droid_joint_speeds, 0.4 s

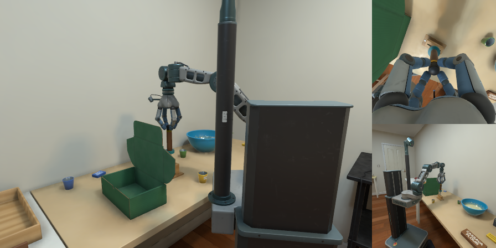R joints 2 -82 34 56 37 91 96, 331 422 273, 0 -1 -100, 59 -81 1, 31, tips 0 -25 156, 24 0 156, 0 25 157, -25 0 156. Torso joints 578. Base. Camera -740 189 504, 97 13 -20, 13 -99 0

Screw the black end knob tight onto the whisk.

[0.20, -0.08, 0.03, -0.04, -0.99, -0.01, -1.21, 0.79, 0.000, 0.000, 0.000, 0.000, 0.000, 0.000, 0.000, 0.000, 0.000, -0.003, 0.000, 0.002, 0.000, 0.000, 0.000, 0.000]
